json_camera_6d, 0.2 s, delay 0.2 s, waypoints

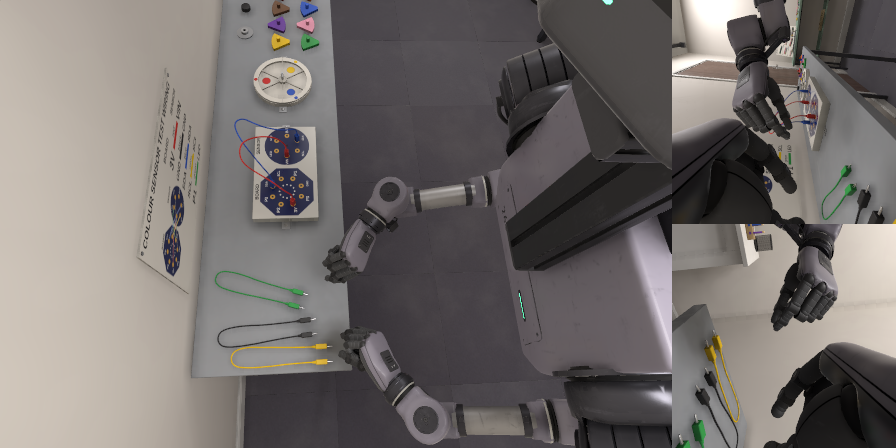R -18 105 902, -79 41 45, 3 77 -64, 10, tips 15 29 124, 22 64 125, 5 44 74, -11 40 66, -27 38 59. L 18 261 841, -80 6 59, 1 100 -8, 11, tips 15 -29 124, 22 -65 125, 5 -43 74, -11 -40 66, -27 -38 59. Base. Camera 1812, 6 -38 -92
{"right": {"position": [-0.018, 0.105, 0.902], "rotation": [0.606, 0.493, 0.624, 0.032, 0.769, -0.638], "gripper": 0.010, "thumb": [0.015, 0.029, 0.124], "index": [0.022, 0.064, 0.125], "middle": [0.005, 0.044, 0.074], "ring": [-0.011, 0.040, 0.066], "little": [-0.027, 0.038, 0.059]}, "left": {"position": [0.018, 0.261, 0.841], "rotation": [0.597, 0.061, 0.800, 0.009, 0.997, -0.082], "gripper": 0.011, "thumb": [0.015, -0.029, 0.124], "index": [0.022, -0.065, 0.125], "middle": [0.005, -0.043, 0.074], "ring": [-0.011, -0.040, 0.066], "little": [-0.027, -0.038, 0.059]}, "base": [0.000, 0.000, 0.000]}

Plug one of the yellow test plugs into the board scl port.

{"right": {"position": [-0.019, 0.103, 0.903], "rotation": [0.602, 0.487, 0.633, 0.032, 0.777, -0.628], "gripper": 0.010, "thumb": [0.015, 0.029, 0.124], "index": [0.022, 0.064, 0.125], "middle": [0.005, 0.044, 0.073], "ring": [-0.012, 0.040, 0.066], "little": [-0.027, 0.038, 0.059]}, "left": {"position": [0.018, 0.259, 0.842], "rotation": [0.591, 0.072, 0.803, 0.010, 0.995, -0.096], "gripper": 0.010, "thumb": [0.015, -0.029, 0.124], "index": [0.022, -0.065, 0.125], "middle": [0.005, -0.044, 0.073], "ring": [-0.011, -0.040, 0.066], "little": [-0.027, -0.038, 0.058]}, "base": [-0.015, 0.059, 0.031]}
